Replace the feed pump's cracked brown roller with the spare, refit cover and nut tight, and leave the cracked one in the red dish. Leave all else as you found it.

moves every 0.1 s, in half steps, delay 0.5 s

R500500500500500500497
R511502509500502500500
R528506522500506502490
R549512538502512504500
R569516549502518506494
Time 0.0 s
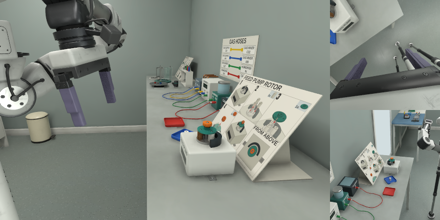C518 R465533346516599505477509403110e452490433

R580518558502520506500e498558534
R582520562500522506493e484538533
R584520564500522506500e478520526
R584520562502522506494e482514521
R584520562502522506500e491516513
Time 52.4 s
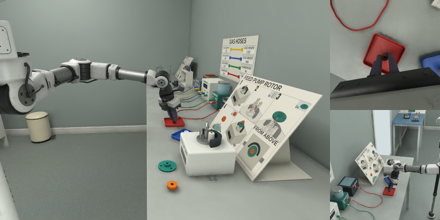C518 R513590483527593525567500426018e407525465

hold
hold
R500500500
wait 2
R500496500
R500480500
R500460496
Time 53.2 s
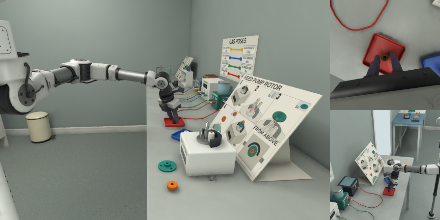C518 R513590483527593525567500426036e407526465

R506446472500508500500
R516446445498518502500
R524458422498526502500
R527474408500530502500
R529484400500532500500
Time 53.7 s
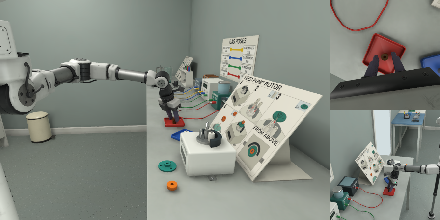C518 R513587483527593525567500426036e407524465

R529490400500534500500
R527498402498532498500
R527504410498530498500
R519514433500522498500
R511520459500514500500
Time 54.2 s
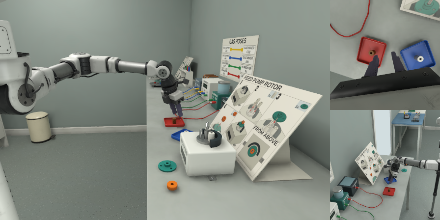C518 R518577468530593520554500416036e410519464

R505516482
hold
hold
R498500500
R498504500
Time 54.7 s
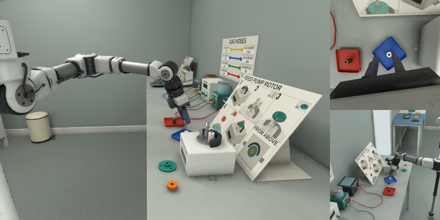C518 R525578443535593511528500404036e417520462

R498526502
R498550506
R498554504
R498544502
R500524498
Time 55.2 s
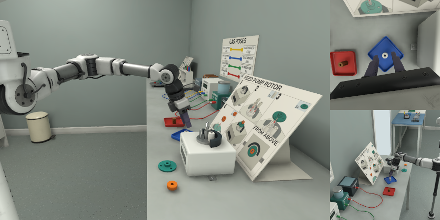C518 R525579442535593510527500404036e418520462

hold
R500500500
R498500500500500500464
hold
hold
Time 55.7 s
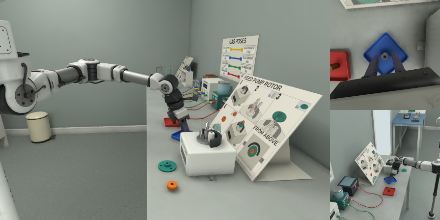C518 R525590443535593510527500404036e418525463

hold
hold
hold
hold
hold
R502478502
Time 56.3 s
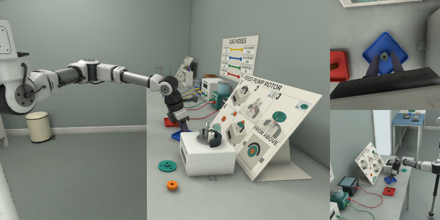C518 R525591443535593510527500404019e418526463

R502454498
R501434480500502500500
R503426456500504500500
R507430434500506500500
R510440419500506500500
R513446409500506500500
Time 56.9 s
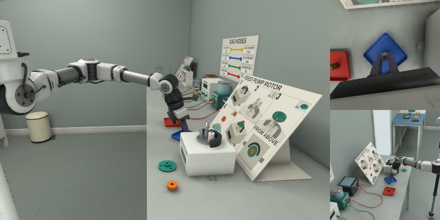C518 R525586443535593510527500404018e417524463

R511448409500508500500
R511448407500508500500
R511450407500508500500
R511454409500508500500
R510462415500508500500
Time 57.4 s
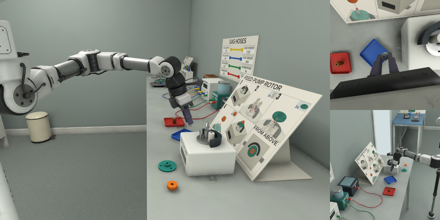C518 R527569425536593508523500403018e424514459

R509484432
R505504456500502500500
R501510480
hold
hold
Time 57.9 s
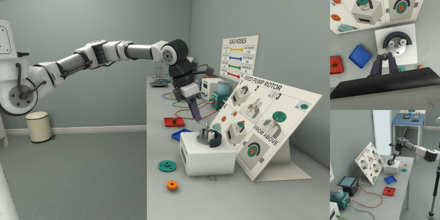C518 R529557403536593506516500401018e433507454

hold
R500508502
R500514502
R500518500
R500520500
R498530500
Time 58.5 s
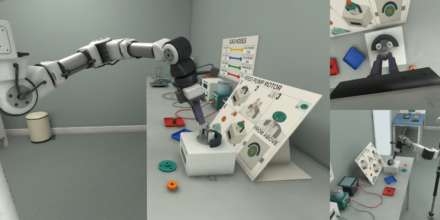C518 R530557394536593506514500401018e439505450

R498540500
R500540500
R500532500e504522504
R500518500500502500500
hold
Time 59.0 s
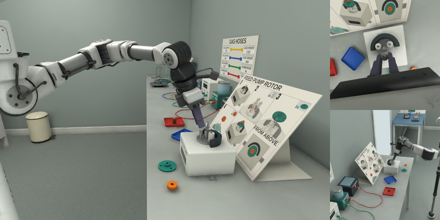C518 R530561395536593506514500401018e439507450

hold
R500504500
R500502500500500502513
hold
hold
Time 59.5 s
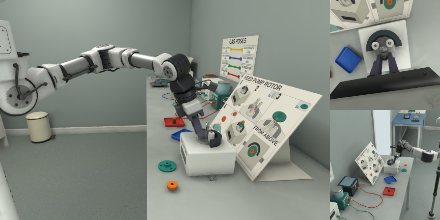C518 R530568395537593505514500401018e440511451

hold
hold
hold
R500494500
R500476500
R498458500500498500500
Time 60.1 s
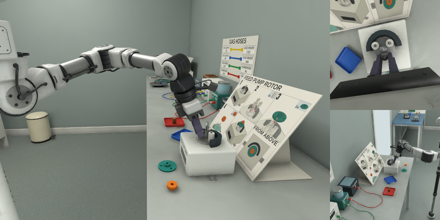C518 R530569395536593505514500401027e440511451

R490456499496488504500
R480466497489476507503
R474488494487468509500
R470508494487464511500
R468522494487464511500
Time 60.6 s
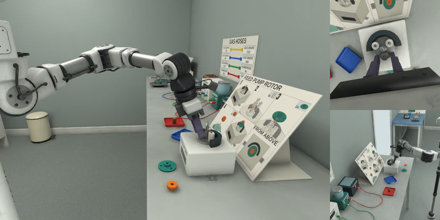C518 R530567395536593505514500401030e440510451

R468526494489464511500
R469526492489464511500
R469524492489464511503
R468526494491464511500
R470526494493464512500
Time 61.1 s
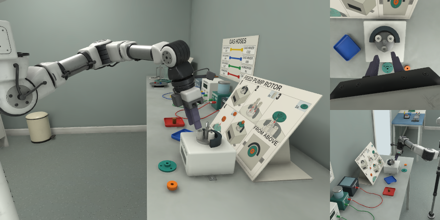C518 R524561393528596504538493408033e439507451

R469526492493464512500
R469524492493462512500
R468524494493462514500
R470526494495464514503
R470532494497464512500
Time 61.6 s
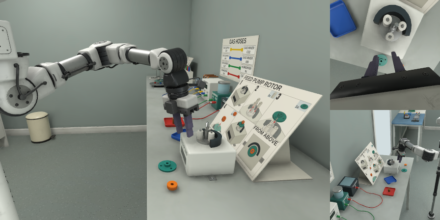C518 R516568392518598503567490426036e438508451

R471536492497466510500
R478538494497474508500
R486536497498482506500
R492524499500492504500
hold
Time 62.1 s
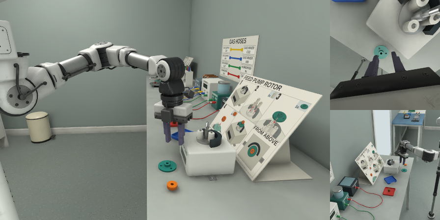C518 R509574390507600501587495451036e439509451

hold
hold
R500524498
R500548498
R500552498
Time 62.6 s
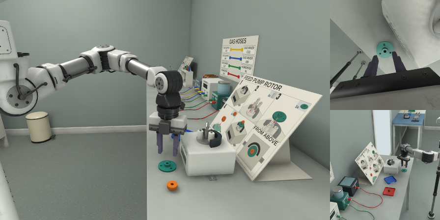C518 R503583389500600500595500470039e439512452

R500540500
R500522500
hold
hold
R500500500500500500460
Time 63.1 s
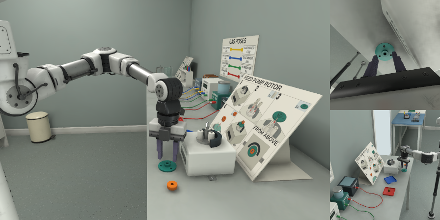C518 R504591389500600500595500470039e441515452

hold
hold
hold
hold
hold
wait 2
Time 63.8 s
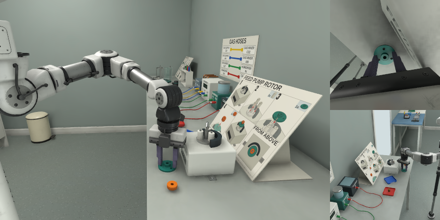C518 R504594389500600500595500470033e441516452

R500486500
R500468500
R504440502e492478499
R510418503
R520404505
R530402506
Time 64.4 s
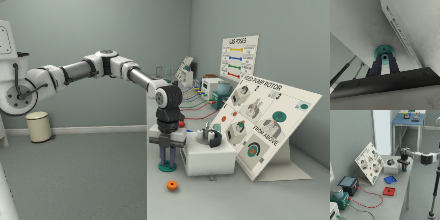C518 R504593389500600500595500470019e441516452

R541406509
R553412512
R567424513
R579436516
R589454519
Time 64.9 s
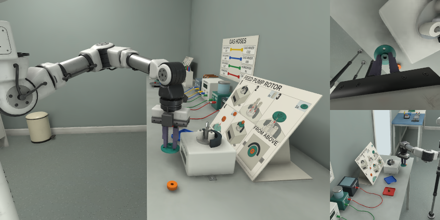C518 R507572389500600500595500470019e440507450

R589472519
R567496513502498500500
R542514507
R518516503
R506508502
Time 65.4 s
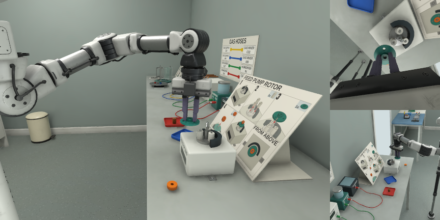C518 R525552393500600499595500470019e449501441

hold
hold
R498506500
R498510500
R498514500
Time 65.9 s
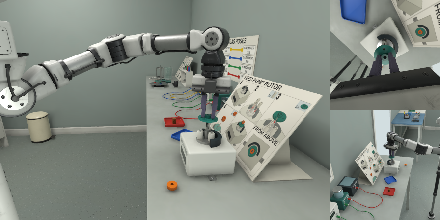C518 R536553395500600500596500470019e455503436

R500518500
R500522500
R500522500
R500522500
R500522500
R500518500
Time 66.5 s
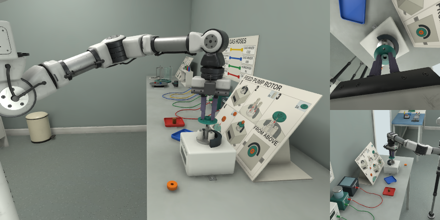C518 R535555395500600500596500470019e455504437

R500524500
R500528500
R500530500
R500532500
hold
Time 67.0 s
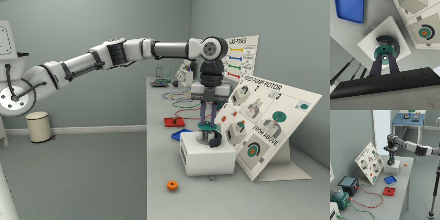C518 R535559395500600500596500471019e455506437

hold
R500518500
R500506498
R502504498
hold
